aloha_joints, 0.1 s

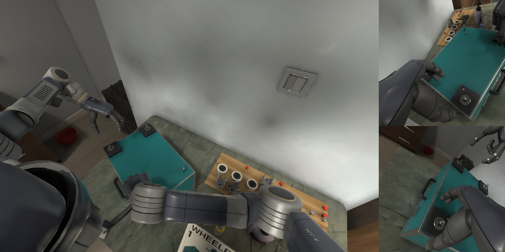R joints -27 51 -77 90 23 -75 49, 232 258 208, 1 0 -100, 48 88 0, 90, tips 15 -6 124, 23 100 125, 6 99 125, -10 40 65, -22 40 58. L joints 76 81 -87 48 119 -97 -81, 406 496 274, -23 -13 -97, -51 86 0, 72, tips 15 -3 125, 24 -90 125, 7 -90 125, -10 -40 66, -22 -39 59. Torso joints 670. Base. Camera 107 32 781, 63 24 -74, 36 -93 0
[1.329, 1.406, -1.517, 0.840, 2.070, -1.694, -1.418, 0.75, 0.015, -0.003, 0.125, 0.024, -0.090, 0.125, 0.007, -0.090, 0.125, -0.010, -0.040, 0.066, -0.022, -0.039, 0.059, -0.468, 0.897, -1.344, 1.576, 0.398, -1.317, 0.849, 0.94, 0.015, -0.006, 0.124, 0.023, 0.100, 0.125, 0.006, 0.099, 0.125, -0.010, 0.040, 0.065, -0.022, 0.040, 0.058, 0.670, 0.000, 0.000, 0.000]

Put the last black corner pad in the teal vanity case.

[1.330, 1.406, -1.517, 0.845, 2.070, -1.692, -1.414, 0.75, 0.015, -0.003, 0.125, 0.024, -0.090, 0.125, 0.007, -0.090, 0.125, -0.010, -0.041, 0.066, -0.021, -0.039, 0.059, -0.298, 0.880, -1.376, 1.707, 0.426, -1.273, 0.739, 0.95, 0.015, -0.006, 0.125, 0.023, 0.100, 0.125, 0.006, 0.100, 0.125, -0.010, 0.040, 0.066, -0.021, 0.040, 0.059, 0.670, 0.000, 0.000, 0.001]
